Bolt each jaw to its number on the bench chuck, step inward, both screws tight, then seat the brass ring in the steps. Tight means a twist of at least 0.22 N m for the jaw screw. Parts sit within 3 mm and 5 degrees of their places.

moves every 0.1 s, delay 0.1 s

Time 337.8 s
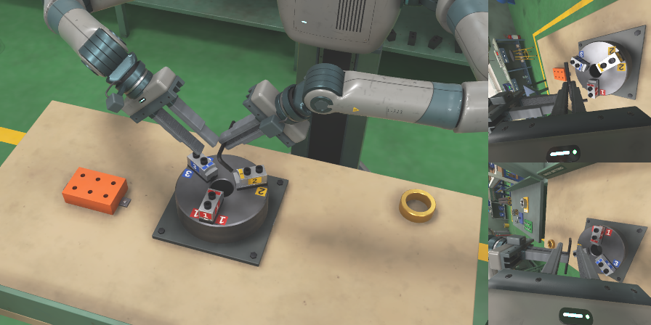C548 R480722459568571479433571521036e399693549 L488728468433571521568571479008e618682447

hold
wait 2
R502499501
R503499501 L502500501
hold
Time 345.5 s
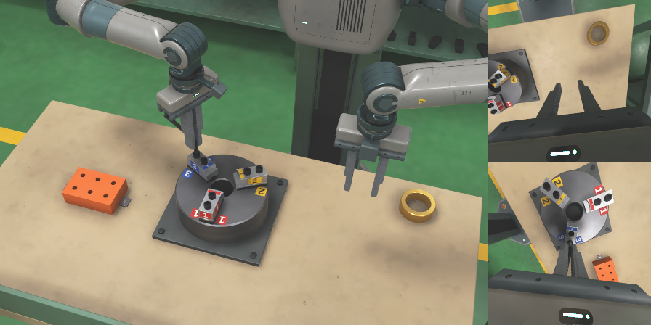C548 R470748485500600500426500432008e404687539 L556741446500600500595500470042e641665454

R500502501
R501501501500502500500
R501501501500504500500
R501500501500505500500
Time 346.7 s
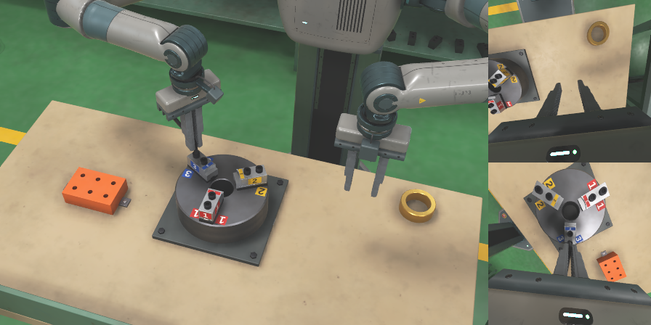C548 R470749486500600500417500444008e404688539 L556741446500600500595500470042e641665454

R501500501500509500500
R501500501500509500500
R501500501500509500500e500497500
R501500501499507500500 Le498497500
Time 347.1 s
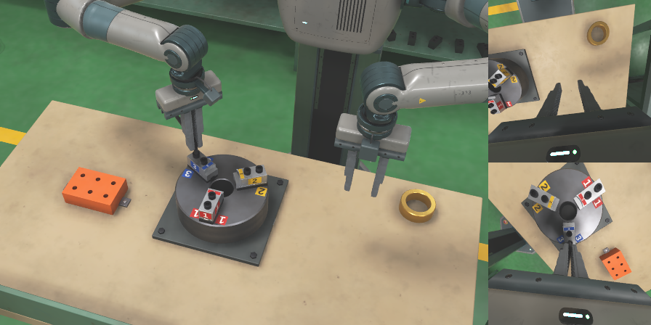C548 R470749486500600500412500452008e404688539 L556741446500600500595500470042e641665454

R501500501499506500500
hold
R501500501500504500500
R501500501500504500500
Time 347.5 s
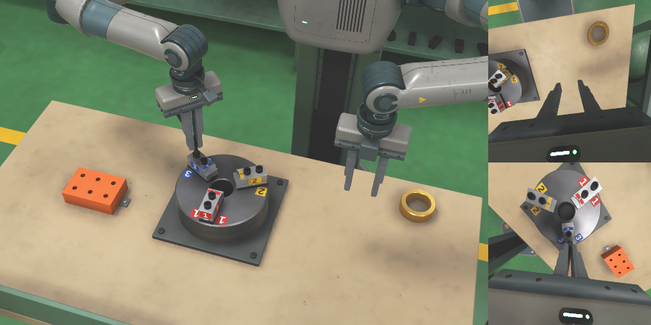C548 R470749486500600500410500457008e404686539 L556741446500600500595500470042e641664454

R501500501500504500500
R501500501500504500500
R501499501500500500500
hold
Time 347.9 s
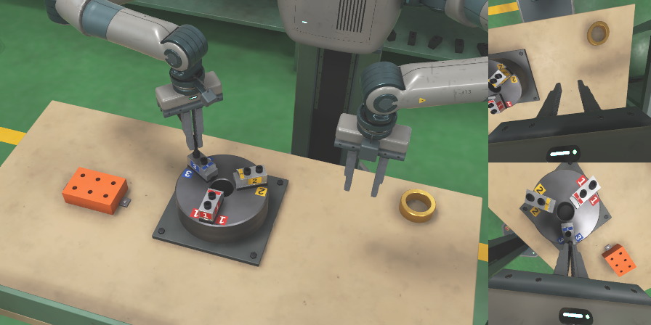C548 R470749486500600500409500460008e404686539 L556741446500600500595500470042e641664454

hold
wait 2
R501498501500498500500
R501497501500496501500
R501495501
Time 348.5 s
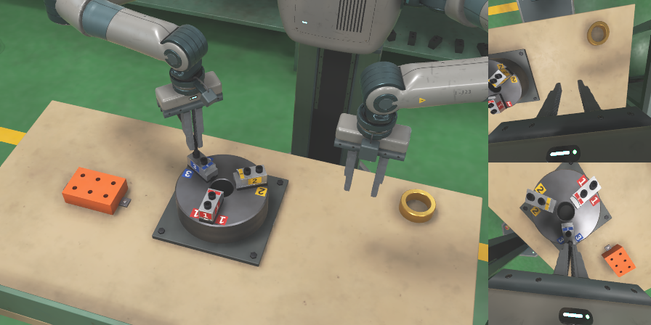C548 R470749486500600500409500458008e404687539 L556741446500600500595500470042e641664454

R501493501
R500490501
R501489500499499500500
R503491497500495500500
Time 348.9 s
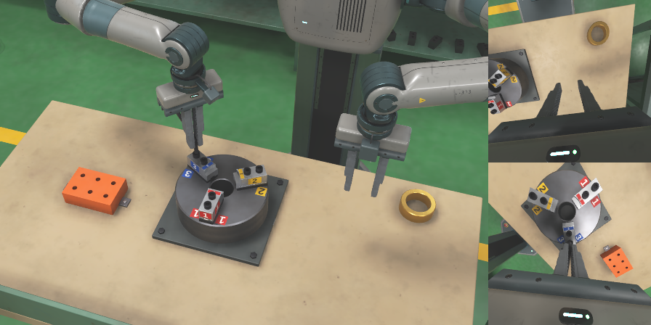C548 R470748486500600500411500455008e404686538 L556741446500600500595500470042e641664454

R507494493500490500500
R511496488500485500500
R513498486500483500500
R511502489500486500500
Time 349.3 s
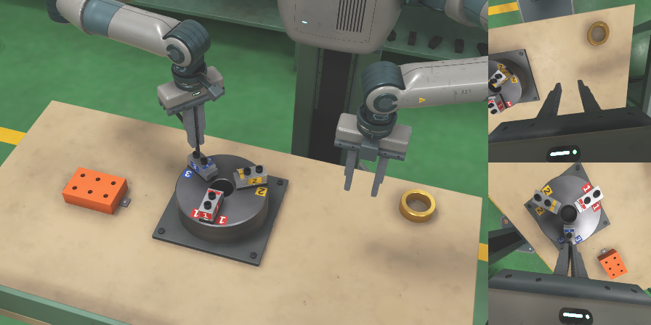C548 R472746484500600500415500447008e405685536 L556741446500600500595500470042e641664454

R507506495
R503506499
hold
hold
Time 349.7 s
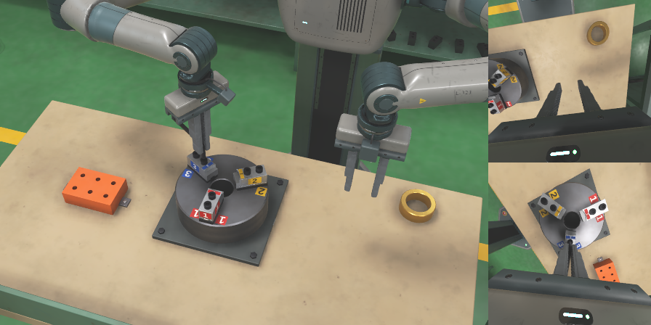C548 R474747481500600500422500437008e408686533 L556741446500600500595500470042e641664454

hold
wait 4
R501500501
R501501501
R501502501
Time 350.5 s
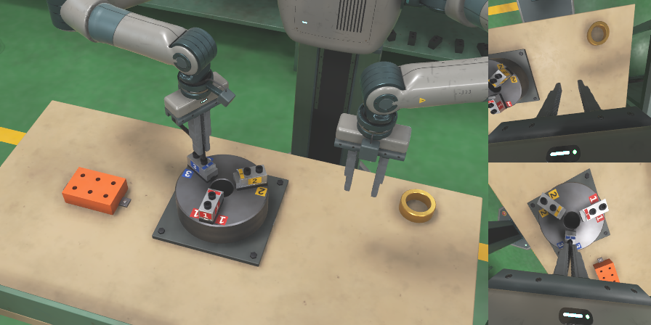C548 R474748481500600500422500437008e407686533 L556741446500600500595500470042e641664454

R500503501
R500503501
R500503501
R501502501500502500500
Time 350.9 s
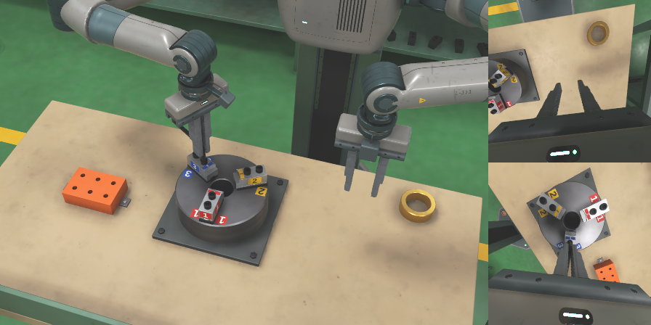C548 R474749481500600500422500437008e407687533 L556741446500600500595500470042e641664454

R501502501500504500500
R501502501500505500500
R501502501500506500500
R501500501500506500500
